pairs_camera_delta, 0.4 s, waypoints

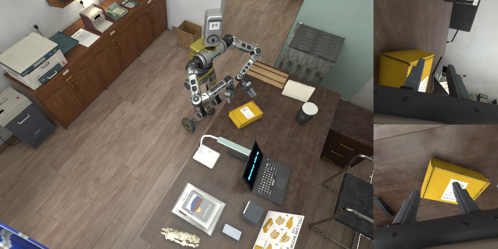R 369 -215 1925, 22 59 78, 48 -76 45, 60. L 603 -264 2070, 61 79 -8, 17 -22 -96, 40. Base. Camera 2540, 0 -51 -86

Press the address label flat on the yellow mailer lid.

R: position x=+0 y=+0 z=+0 rotation rx=+0.0 ry=-0.1 rz=+0.0 | L: position x=+42 y=-46 z=-29 grip=+20 | base forward=+0 left=+0 turn_left=+0.0
